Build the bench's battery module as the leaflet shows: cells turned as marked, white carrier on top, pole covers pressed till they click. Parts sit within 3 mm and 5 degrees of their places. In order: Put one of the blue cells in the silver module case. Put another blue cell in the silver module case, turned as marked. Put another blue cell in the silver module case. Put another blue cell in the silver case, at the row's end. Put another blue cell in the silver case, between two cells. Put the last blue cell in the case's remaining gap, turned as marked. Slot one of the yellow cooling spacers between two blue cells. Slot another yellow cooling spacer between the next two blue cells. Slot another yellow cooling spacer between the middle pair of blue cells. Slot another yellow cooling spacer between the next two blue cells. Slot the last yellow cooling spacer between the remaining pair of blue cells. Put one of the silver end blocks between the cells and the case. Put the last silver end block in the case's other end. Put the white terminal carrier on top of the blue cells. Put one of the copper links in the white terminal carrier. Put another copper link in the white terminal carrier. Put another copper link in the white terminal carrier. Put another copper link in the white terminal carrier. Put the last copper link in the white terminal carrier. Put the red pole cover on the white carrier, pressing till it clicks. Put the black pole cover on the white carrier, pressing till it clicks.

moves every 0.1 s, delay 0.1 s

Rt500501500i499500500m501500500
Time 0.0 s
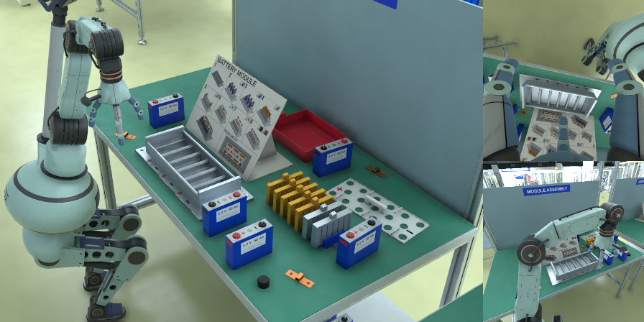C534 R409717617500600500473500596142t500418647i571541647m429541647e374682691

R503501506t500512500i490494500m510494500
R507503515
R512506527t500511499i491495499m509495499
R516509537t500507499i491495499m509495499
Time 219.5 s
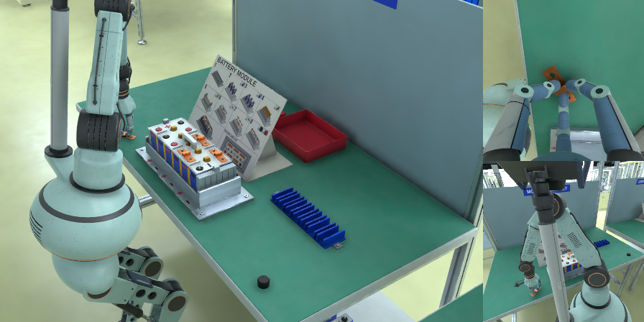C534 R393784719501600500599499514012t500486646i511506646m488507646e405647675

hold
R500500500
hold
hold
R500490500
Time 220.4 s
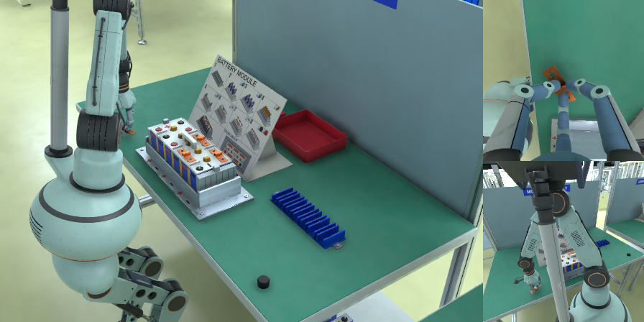C534 R395776718501600500599499512012t500486646i511506646m487507646e406643667

R532461487499509500500t500503499m504497498
R537466485500510501500t500504499i497498499
R540469483500511500500m504496498
R542473481499512500500
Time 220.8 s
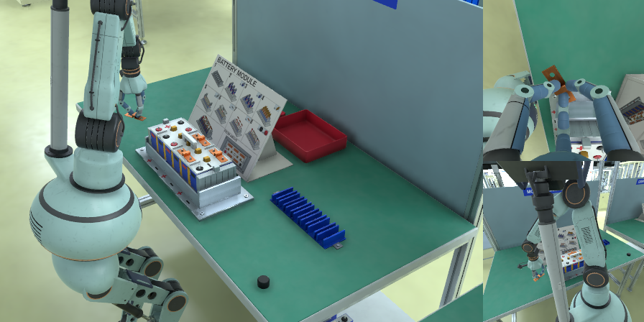C534 R406760713500600500600500502012t500486646i512506646m488507646e409637649

R543476479499512500500
R544479477499512500500
R545481476499513500500
R544484475499513499500
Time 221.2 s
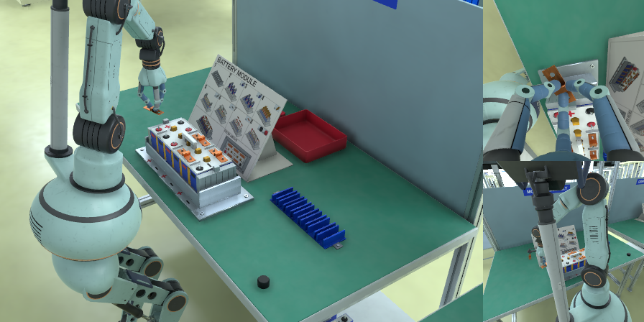C534 R424749704499600501599501484011t500486646i511506646m488507646e408634635

R544487474499513499500
R542491473499512500500
R538497475499511500500
R528504481499508499500
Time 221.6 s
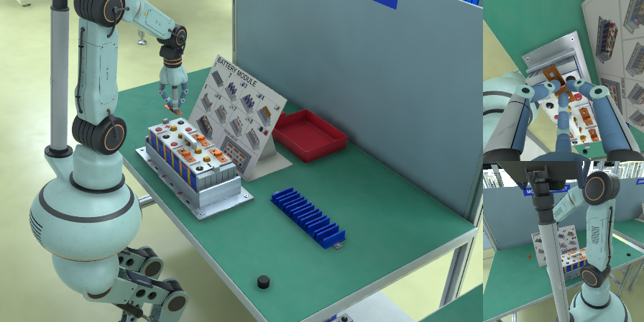C534 R443742693498600501594502465011t500486646i511506646m488507646e405633630

R518508488499505499500
R509506494499503499500
Ri499499499m503497498
R500501500i500499499
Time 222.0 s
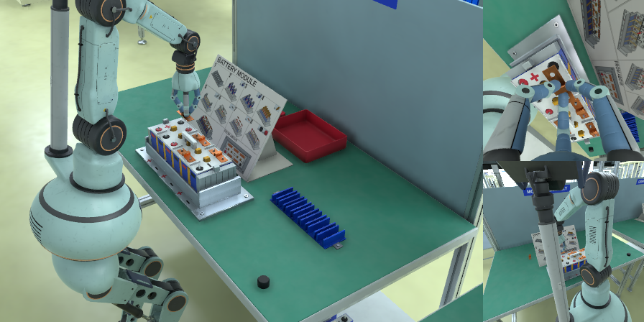C534 R453744685497600501590503456011t500486646i511506646m488507646e406633631

hold
hold
Ri499499500
R499505500
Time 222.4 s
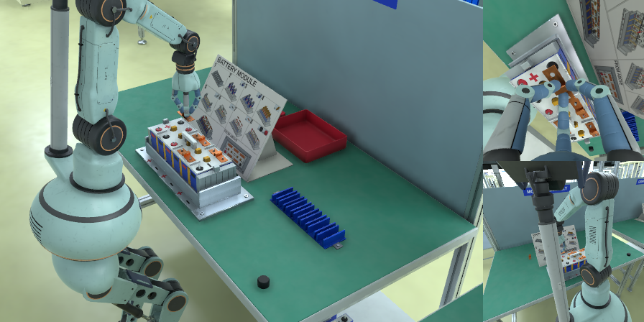C534 R453744685498600500589502455012t500486646i512506646m488507646e406633632

R497515499
R496519499
R498515500
R500510500
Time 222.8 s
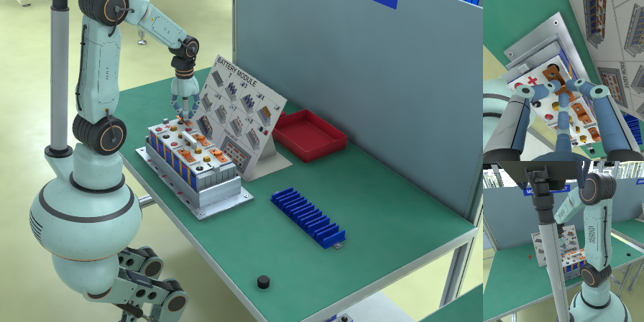C534 R452749685498600500589502455012t500486646i512506646m488507646e408634633

R500507500
R500505500
R500502500501500501500
hold
